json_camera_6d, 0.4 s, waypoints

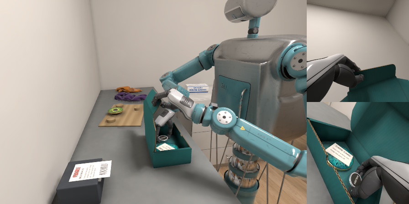R 45 169 825, 2 95 32, -87 18 -47, 41, tips 15 17 124, 21 74 125, 5 73 125. L 18 6 628, -69 19 70, 56 75 35, 0, tips 21 -45 121, 22 -57 127, 4 -53 125. Base. Camera 443, -3 -95 -32
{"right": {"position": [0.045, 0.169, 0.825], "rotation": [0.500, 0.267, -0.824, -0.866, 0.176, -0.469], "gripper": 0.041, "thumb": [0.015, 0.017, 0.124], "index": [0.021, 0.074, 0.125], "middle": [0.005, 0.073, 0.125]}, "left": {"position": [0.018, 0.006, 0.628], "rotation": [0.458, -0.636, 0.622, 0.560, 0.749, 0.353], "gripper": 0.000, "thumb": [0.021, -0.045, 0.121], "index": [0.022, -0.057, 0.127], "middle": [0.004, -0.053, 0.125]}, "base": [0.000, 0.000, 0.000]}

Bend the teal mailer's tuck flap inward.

{"right": {"position": [0.045, 0.173, 0.826], "rotation": [0.499, 0.267, -0.824, -0.866, 0.180, -0.466], "gripper": 0.027, "thumb": [0.017, 0.031, 0.122], "index": [0.021, 0.064, 0.124], "middle": [0.004, 0.069, 0.125]}, "left": {"position": [0.020, 0.041, 0.641], "rotation": [0.551, -0.441, 0.708, 0.273, 0.898, 0.346], "gripper": 0.000, "thumb": [0.018, -0.055, 0.117], "index": [0.020, -0.040, 0.120], "middle": [0.004, -0.046, 0.122]}, "base": [0.000, 0.000, 0.000]}
